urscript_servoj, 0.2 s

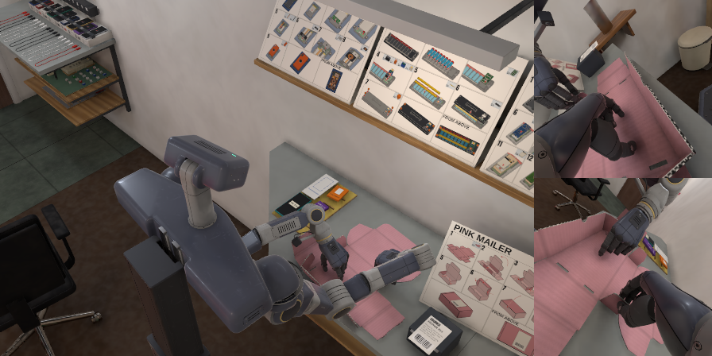R joints 0 47 18 44 23 -95 -106, 576 -162 58, 9 0 -100, -6 100 -1, 0, tips 17 47 120, 21 59 124, 4 59 123, -12 59 122, -27 61 110. L joints -18 27 4 65 34 -82 -76, 472 -16 17, 1 0 -100, -2 100 0, 33, tips 16 -14 124, 15 -81 125, 6 -43 74, -10 -40 66, -21 -39 59. Torso joints 696. Base. Camera -369 -809 1545, 44 59 -68, 78 -63 -5
servoj([0.0000, 0.8237, 0.3217, 0.7667, 0.4033, -1.6607, -1.8496]) # right
rq_move(255) # right
set_thumb([0.017, 0.047, 0.120]) # right
set_index([0.021, 0.059, 0.124]) # right
set_middle([0.004, 0.059, 0.123]) # right
set_ring([-0.012, 0.059, 0.122]) # right
set_little([-0.027, 0.061, 0.110]) # right
servoj([-0.3146, 0.4741, 0.0721, 1.1422, 0.5932, -1.4348, -1.3348]) # left
rq_move(168) # left
set_thumb([0.016, -0.014, 0.124]) # left
set_index([0.015, -0.081, 0.125]) # left
set_middle([0.006, -0.043, 0.074]) # left
set_ring([-0.010, -0.040, 0.066]) # left
set_little([-0.021, -0.039, 0.059]) # left
set_torso([0.696])
set_base([0.000, 0.000, 0.0000])

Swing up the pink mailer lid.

servoj([0.0027, 0.8312, 0.3204, 0.7547, 0.4001, -1.6581, -1.8508]) # right
set_thumb([0.020, 0.074, 0.104]) # right
set_index([0.020, 0.036, 0.114]) # right
set_middle([0.005, 0.050, 0.120]) # right
set_ring([-0.012, 0.056, 0.122]) # right
set_little([-0.027, 0.059, 0.110]) # right
servoj([-0.3135, 0.4636, 0.0747, 1.0987, 0.5960, -1.4057, -1.3619]) # left
rq_move(152) # left
set_thumb([0.016, -0.012, 0.125]) # left
set_index([0.015, -0.087, 0.126]) # left
set_torso([0.695])
set_base([0.000, 0.000, -0.0002])
